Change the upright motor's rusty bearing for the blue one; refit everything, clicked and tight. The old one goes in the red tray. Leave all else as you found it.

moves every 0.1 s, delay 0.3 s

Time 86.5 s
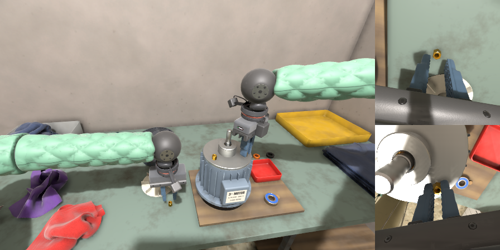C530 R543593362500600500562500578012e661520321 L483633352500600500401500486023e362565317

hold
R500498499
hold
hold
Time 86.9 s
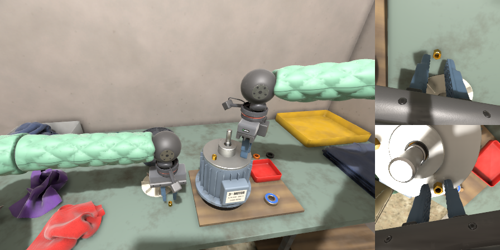C530 R543593362500600500552499585021e661520321 L483633352500600500401500486023e362565317

hold
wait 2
R499498498500523500500
R499498498500546500500e497495503
R499498499500555500500
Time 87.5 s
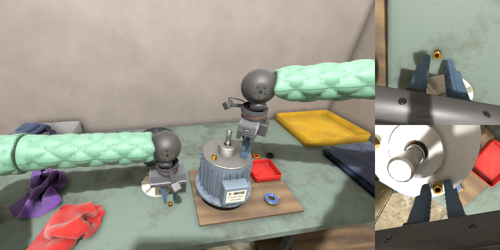C530 R543593362500600500552500585021e661520321 L483633353500600500401500486023e362565317

R500499499500555500500
R500498499500557500500
R499498498500555500500e496493502
R499498498500556500500
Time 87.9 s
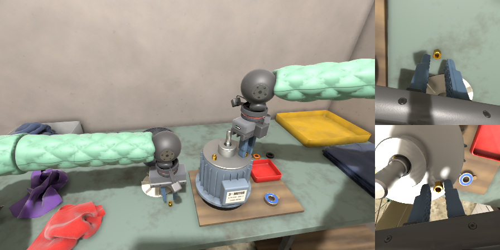C530 R543593362500600500593500538021e661518321 L483633353500600500401500486023e362566317

R500499498500555500500
R500498499501556500500
R499498499500557500500
R499498499500557500500e493487502
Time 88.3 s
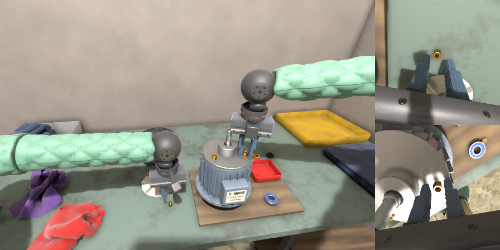C530 R543593362500600500591500459021e660515320 L483633353500600500401500486023e362565317

R499499498500556500500
R500499498500556500500
R500498498500556500500e491485501
R500498498500556500500
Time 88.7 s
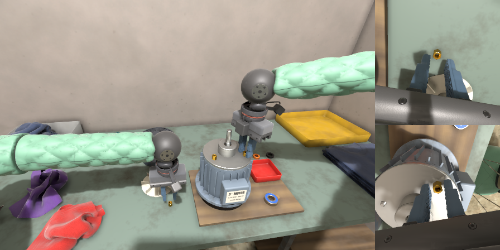C530 R543593362500600500531500405021e659509319 L483633353500600500401500486023e362566317

R499498499500555500500
R499498499500556500500e489482501
R500498499500556500500
R500498498500555500500
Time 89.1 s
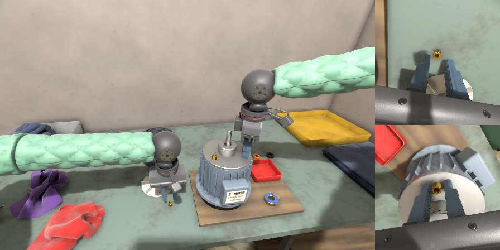C530 R543593362500600500452500412021e656502317 L483633353500600500401500486023e362566317

R500498498500556500500
R499498498500556500500
R499498499500557500500
R499498499500556500500
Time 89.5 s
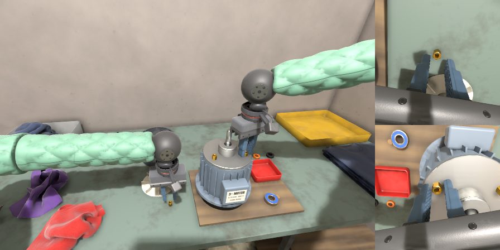C530 R543593362500600500403500475021e652494315 L483633353500600500401500486023e362565317

R500498499500554500500
R500499498500549500500
R500498498501541500500
R499498498501524500500
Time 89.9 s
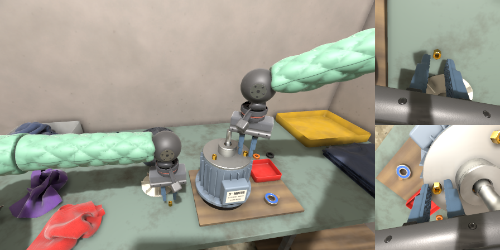C530 R543593362500600500417500555021e645482312 L483633353500600500401500486023e363565317

R499498498500508500500
R500499499
R500499499500500500479
hold
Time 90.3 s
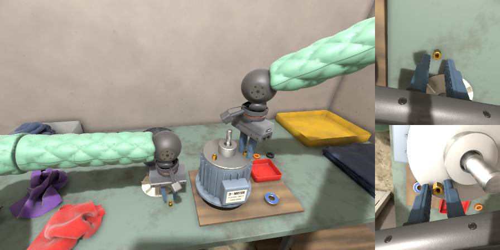C530 R543593362500600500452500588021e641475310 L483633353500600500401500486023e363565318

hold
hold
hold
hold
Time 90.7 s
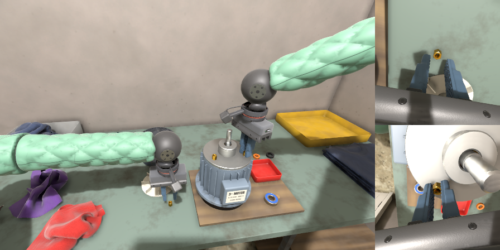C530 R543593362500600500452500588012e641475310 L483633353500600500401500486023e363565317

R499498498500477500500
R499498498500454500500
R499498498500445500500
R499498498500444500500
R499498499500443500500
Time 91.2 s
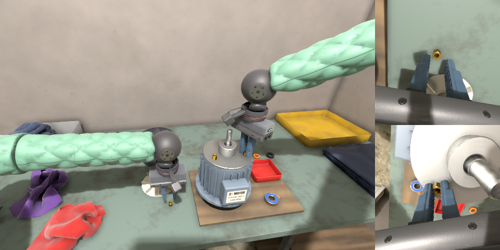C530 R544593362500600500427500568012e645481311 L483633353500600500401500486023e363565317

R499498499500444500500
R499498499500444500500
R499498499500444500500
R499498499500444500500
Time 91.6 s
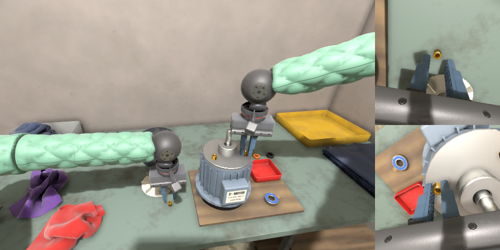C530 R543593362500600500400500493012e652493315 L483633352500600500401500486023e362565317

R498498499500443500500
R498498498500443500500e504520510
R498498498500445500500
R498498498500444500500
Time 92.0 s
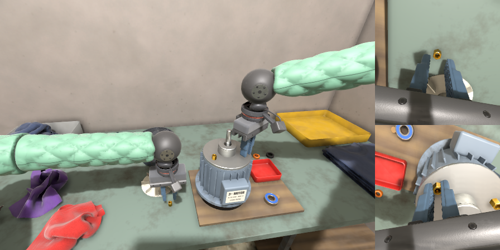C530 R543593362500600500438500421012e656502317 L483633353500600500401500486023e362565317

R498498498500443500500
R498498498500444500500e501514508
R498498498500445500500
R498498498500444500500
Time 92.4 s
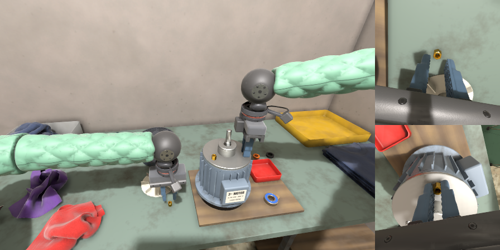C530 R543593362500600500516500401012e658509318 L482633352500600500401500486023e362565317

R498498498500443500500
R498498497500443500500e500511506
R498498497500444500500
R499498497500444500500
